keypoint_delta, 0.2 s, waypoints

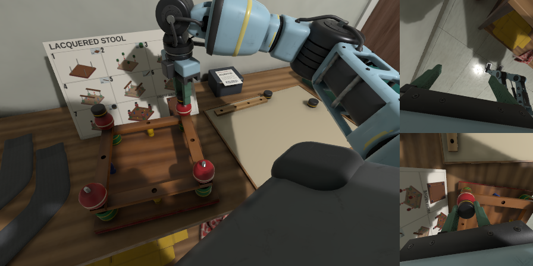R -49 313 437, 0 100 0, 57 0 -82, 34. L -536 312 -288, 0 100 0, 78 0 63, 110. Base. Head -39 47. Camera 468, 0 73 68, 100 0 0

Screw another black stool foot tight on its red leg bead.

R500499499519500474481500529 L500500500 B500500500 E500500
